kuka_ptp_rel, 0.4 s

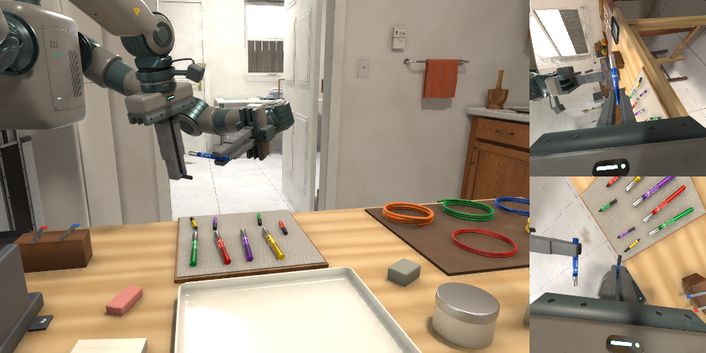R joints -38 123 22 129 99 -47 -93, 472 -336 109, 10 17 -98, -55 -81 -20, 7. L joints 59 -9 -50 51 -68 84 -169, 556 -276 125, -56 -79 -26, 15 21 -97, 10. Torso joints 669. Camera 611 -1061 296, 5 96 -27, 100 -5 0

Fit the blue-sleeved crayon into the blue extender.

R: PTP_REL {A1 4.86, A2 -5.15, A3 -0.40, A4 2.53, A5 2.42, A6 -3.16, A7 -10.97}
R: GRIP(0.2)
L: PTP_REL {A1 -0.81, A2 -4.85, A3 -1.21, A4 -0.88, A5 -4.77, A6 -12.95, A7 4.19}
L: GRIP(0.2)
